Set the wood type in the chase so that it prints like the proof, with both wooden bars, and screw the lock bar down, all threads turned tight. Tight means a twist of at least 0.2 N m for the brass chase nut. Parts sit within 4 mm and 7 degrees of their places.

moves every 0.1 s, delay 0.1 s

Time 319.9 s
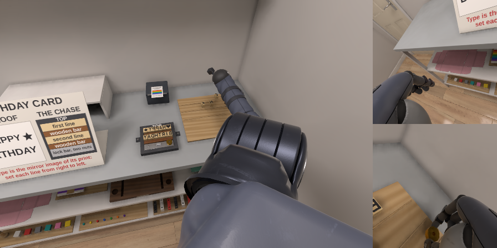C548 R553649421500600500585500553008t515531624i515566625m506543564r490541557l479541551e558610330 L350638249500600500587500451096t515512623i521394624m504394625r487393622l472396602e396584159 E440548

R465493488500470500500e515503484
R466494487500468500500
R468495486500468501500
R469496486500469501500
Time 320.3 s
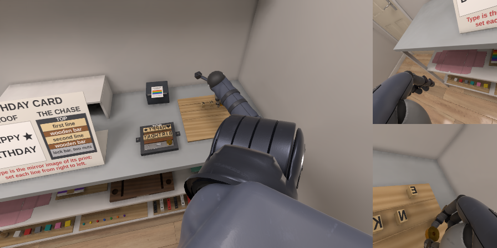C548 R538646415501600500552500585009t515531624i515566625m506544563r490542556l478541551e565610323 L350638249500600500587500451096t515512623i521394624m504394625r487393622l472396602e396583159 E440548

R471496487500469500500
R472497486500468500500
R472498486500468501500e517489495
R473498486499468501500
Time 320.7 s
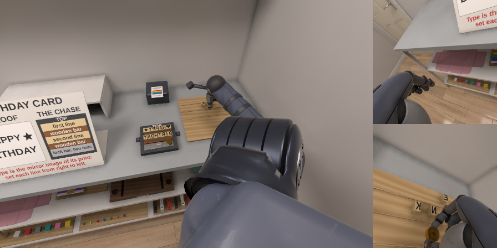C548 R525645409501600500506500600009t515531624i515566625m506544563r490542556l478541551e572607319 L351638249500600500587500451096t515512623i521394624m504394625r487393622l472396602e396583159 E440548

R474497486499468501500
R475498487500469501500
R475498487500469501500t500509497i502489497m500501500r499501500
R475499486500468501500
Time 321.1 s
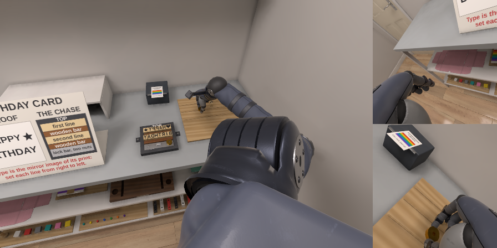C548 R513644402501600500459500591009t515531624i515566625m506544563r490542556l478541551e577601321 L350638249500600500587500451096t515512623i521394624m504394625r487393622l472396602e396583159 E440548

R476499486500468501500
R476499486500469501500
R476499486500469501500
R476500485499468500500
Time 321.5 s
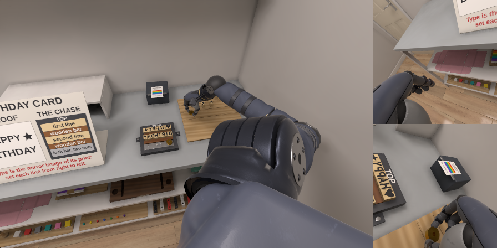C548 R502644396501600500421500561010t514531624i515565625m506545563r490543556l478542551e578595327 L350638249500600500587500451096t515512623i521394624m504394625r487393622l472396602e396583160 E440548

R476499485499468500500
R476499485500469501500
R476500484500469501500
R476500484500468501500
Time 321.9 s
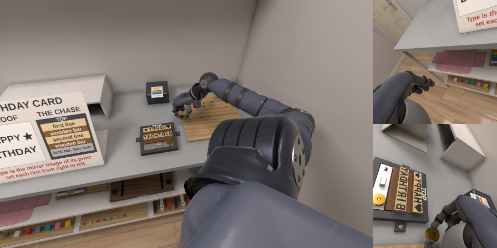C548 R492644388501600500401501516010t514531624i515565625m506545563r490543556l478542551e573591335 L351638249500600500587500451096t515512623i521394624m504394625r487393622l472396602e396583159 E440548

R476501484500468500500t502510498
R475501483499469500500
R475501482499469500500
R475502480500469501500
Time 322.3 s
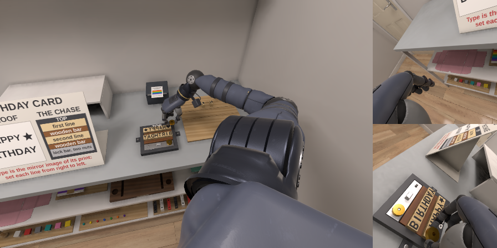C548 R481644380501600500405501468010t514531624i515565625m506545563r490543556l478542551e562589344 L351638249500600500587500451096t515512623i521394624m504394625r487393622l472396602e396583159 E440548

R475502479500469501500
R474503478500469500500
R473503477500469500500
R473505474500469500500
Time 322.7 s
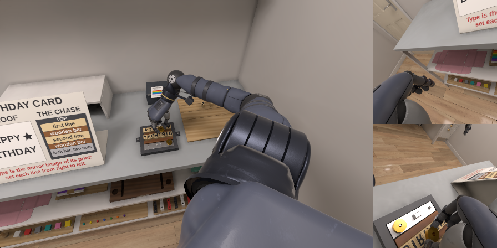C548 R469646371500600500432501427010t515531624i515565625m506545563r490543556l478542551e546594349 L350638249500600500587500451096t515512623i521394624m504394625r487393622l472396602e396583159 E440548

R476506475500472500500
R480506478500477500500
R487506484500485500500
R494509491499493500500
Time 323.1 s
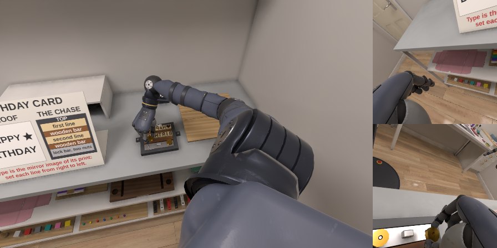C548 R460648361500600501463501407010t515531624i515565625m506545563r490543556l478542551e535598349 L351639249500600500587500451096t515512623i521394624m504394625r487393622l472396602e397583159 E440548

R499508497
R500504500
R500501500
hold
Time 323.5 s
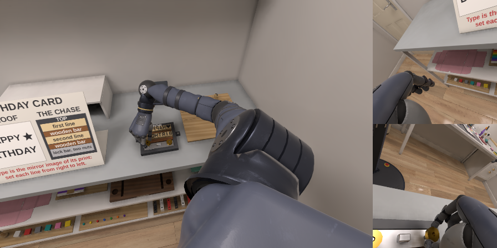C548 R458651359500600500468500405010t515531624i515565625m506545563r490543556l478542551e531600349 L350638249500600500587500451096t515512623i521394624m504394625r487393622l472396602e396583159 E440548

hold
R501501500500499500500
R501502501500498500500
R500503501500495500500
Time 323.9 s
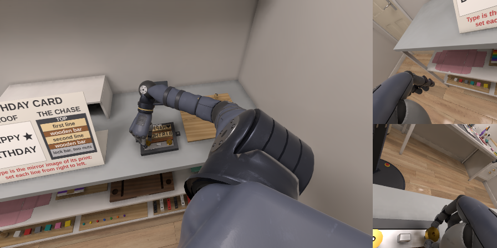C548 R459652359500600500470500405010t515531624i515565625m506545563r490543556l478542551e531600349 L351638249500600500587500451096t515512623i521394624m504394625r487393622l472396602e396583160 E440548

R500503500500492500500t503511497
R500504499500492500500
R500505500501494500500
R500504500
